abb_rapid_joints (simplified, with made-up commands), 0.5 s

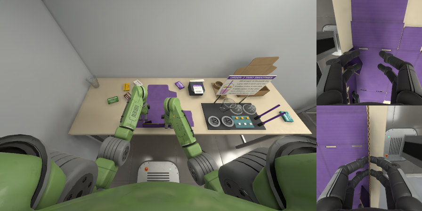R joints -21 -31 67 68 132 133 -28, 401 -71 60, -2 1 -100, -100 -1 2, 0, tips 19 -6 145, 18 6 145, -18 6 145, -18 -6 146. L joints -13 -21 80 38 137 126 -30, 463 105 70, -6 0 -100, 100 2 -6, 45, tips 18 31 147, 18 -30 147, -18 -28 146, -18 30 146. Torso joints 743. Base. Head 0 57. Camera 101 0 777, 54 0 -84, 0 -100 0
T_ROB_R: MoveAbsJ [-21.1,-30.5,66.8,68.1,131.6,133.0,-28.4], v10, fine, tool0;
T_ROB_R: g_MoveTo 0.0;
T_ROB_R: Set_thumb [18.6,-5.8,145.5];
T_ROB_R: Set_index [18.4,6.2,145.0];
T_ROB_R: Set_middle [-18.4,6.0,144.8];
T_ROB_R: Set_ring [-18.4,-6.0,145.6];
T_ROB_L: MoveAbsJ [-13.1,-21.4,80.5,38.3,136.6,125.8,-30.1], v10, fine, tool0;
T_ROB_L: g_MoveTo 44.7;
T_ROB_L: Set_thumb [18.4,30.6,146.8];
T_ROB_L: Set_index [18.4,-30.2,146.7];
T_ROB_L: Set_middle [-18.4,-28.3,146.5];
T_ROB_L: Set_ring [-18.4,30.1,146.5];
Set_torso [743.5];
Set_base [0.0,0.0,0.0];
Set_head [0.1,57.0];

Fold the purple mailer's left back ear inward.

T_ROB_R: MoveAbsJ [-17.6,-32.3,67.3,70.3,135.5,133.0,-31.3], v30, fine, tool0;
T_ROB_R: Set_thumb [18.6,19.2,130.5];
T_ROB_R: Set_index [18.4,-32.8,115.1];
T_ROB_R: Set_middle [-18.4,-31.6,116.1];
T_ROB_R: Set_ring [-18.4,29.0,121.6];
T_ROB_L: MoveAbsJ [-7.2,-15.9,80.4,41.3,136.7,130.3,-14.2], v200, fine, tool0;
T_ROB_L: g_MoveTo 58.5;
T_ROB_L: Set_thumb [18.4,37.4,146.8];
T_ROB_L: Set_index [18.4,-37.4,146.7];
T_ROB_L: Set_middle [-18.4,-38.3,146.5];
T_ROB_L: Set_ring [-18.4,36.5,146.4];
Set_base [0.0,-0.2,0.0];
